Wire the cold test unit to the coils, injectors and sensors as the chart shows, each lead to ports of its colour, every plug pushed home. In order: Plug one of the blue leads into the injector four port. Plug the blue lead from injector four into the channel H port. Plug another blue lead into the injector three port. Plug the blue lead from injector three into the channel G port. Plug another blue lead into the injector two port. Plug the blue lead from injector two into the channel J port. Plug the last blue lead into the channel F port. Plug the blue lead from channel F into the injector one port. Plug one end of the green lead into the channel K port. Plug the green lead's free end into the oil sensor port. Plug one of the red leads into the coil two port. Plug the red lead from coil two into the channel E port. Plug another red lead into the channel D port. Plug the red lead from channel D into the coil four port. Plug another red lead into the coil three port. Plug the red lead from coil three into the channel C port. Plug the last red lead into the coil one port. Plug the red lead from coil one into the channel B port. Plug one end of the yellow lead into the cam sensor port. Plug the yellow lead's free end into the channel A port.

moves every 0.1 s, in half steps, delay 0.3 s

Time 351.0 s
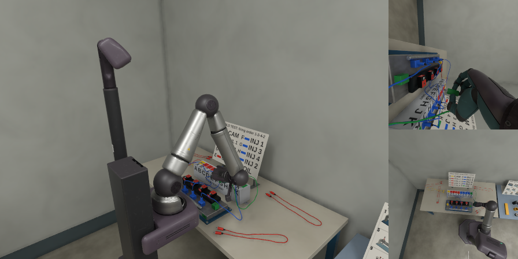C519 R527668534522560577410484539002t518534606i519557608m507545563r490542556l478542551e511559497

R490528505506508490500t502507497i501491495r500501500
R489528506506508490500
R488528505506508490500
R488528505506508490500
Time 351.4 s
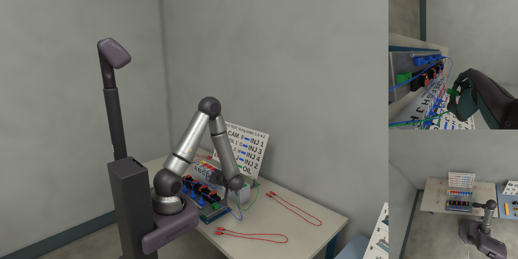C519 R525673535529556578410487542002t518534606i519557608m507545563r490542556l478542551e513562499

R488528505506508490500
R489526503506508490500
R489528503506508490500
R488528505505508488500
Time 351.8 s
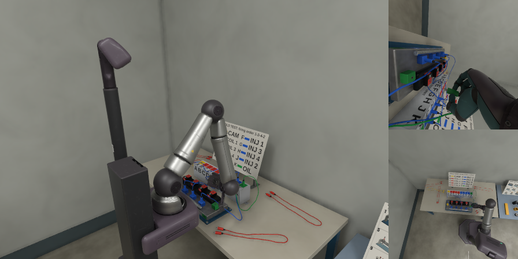C519 R524678537535551578412491546002t519534606i518557607m507545563r490543556l478542551e517566502

R488528505505508488500
R488528505505508488500
R489530506505508488500
R490534505504508490500t499507497
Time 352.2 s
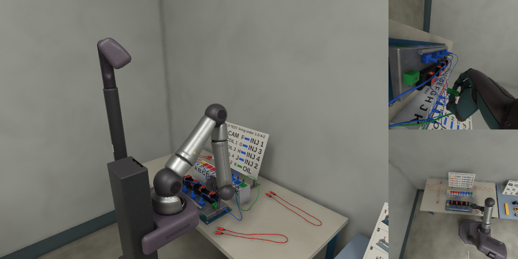C519 R523681538541547578413494549002t519534606i519557607m507545563r490543556l478542551e520570504

R492540503504508493500
R493544502504506493500
R494544500
R496540499
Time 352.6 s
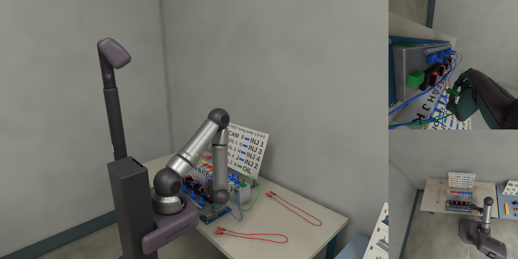C519 R521686539547543577415498553002t519534606i519557607m507545563r490543556l478542551e523577507

R497528497
R500516497t501509496i502491496
R500508497
hold
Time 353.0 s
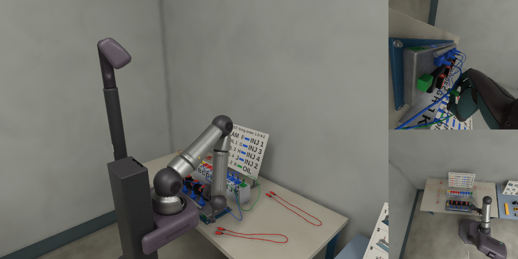C519 R521693539550540577416500555002t518534606i519557607m507545563r490543556l478542551e527586510

hold
hold
hold
hold
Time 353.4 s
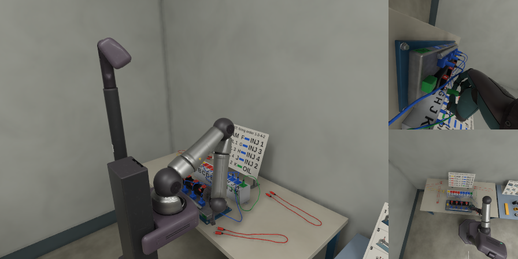C519 R521696539550540577416500555002t518534606i520557608m507545563r490543556l478542551e528588511

hold
R501498499
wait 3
R500508497
R500518497
R500526497
R500526497
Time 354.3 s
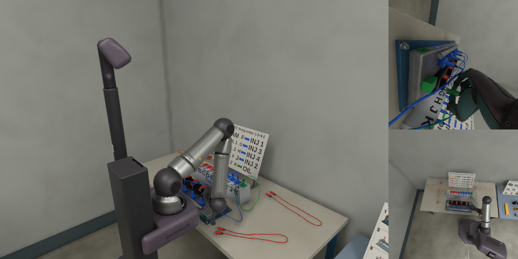C519 R521696539550540577416500555002t518534606i520557608m507545563r490543556l478542551e528588511

R500524497
R498520496
R500516497
R500514497
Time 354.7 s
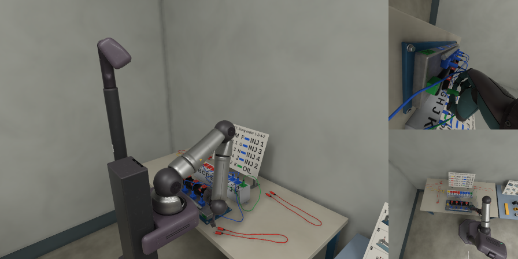C519 R521699539550540577416500555002t518534606i520557608m507545563r490543556l478542551e530593511

R501508496501500501500
R503504494502500504500
R501502493503500505500
R504502493503500505500t501511495i501490494
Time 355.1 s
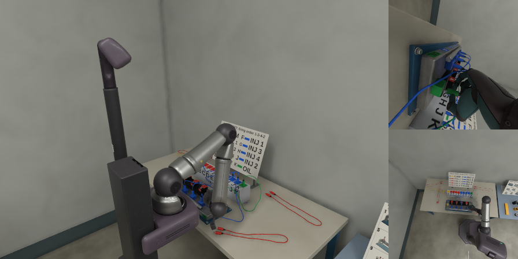C519 R521702539550540577416500555002t518534606i520557608m507545563r490543556l478542551e531596512

R504506493503500505500t501512494i501488493
R504510493505500507500t501514493i502486492
R504514493505500507500t502516492i503485491
R505518494505500507500t503517490i503483489
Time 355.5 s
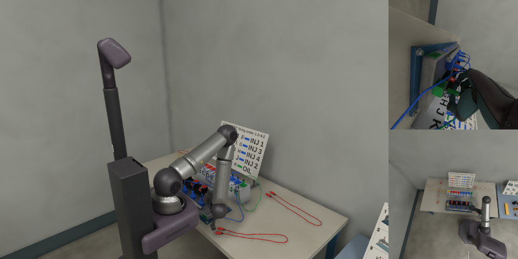C519 R521703539549540577416497555002t518534606i519557608m507545563r490543556l478542551e533597511

R505518494t503519489i504482488
R504518496t503518489
R503518497
Ri504481488
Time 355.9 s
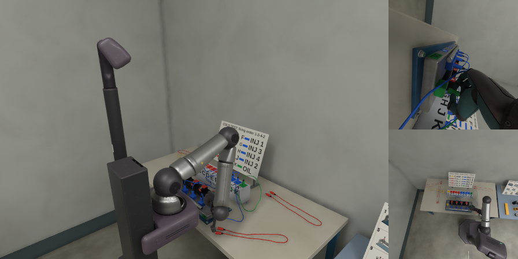C519 R521704538547540578417492555001t517536605i518557608m507545563r490543556l478542551e535600510

R503510497
hold
hold
R500502497497500495500t503515492i503483490m500500501
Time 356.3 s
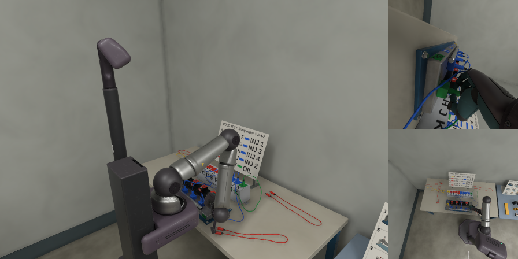C519 R521705538547540579417491555000t516536605i518558608m507545563r490543556l478542551e535601510

R500496497494500489500t502506497i501494495m500499505r500499502l501498502
R498496496t501495501i499506499m500499506r500498507l501497505
Rt500492500i498510500m500498508r500498509l501498507
R497498497t500490502i499510501m499500506l500499506
Rt500493501i499506501m499501505l500500503
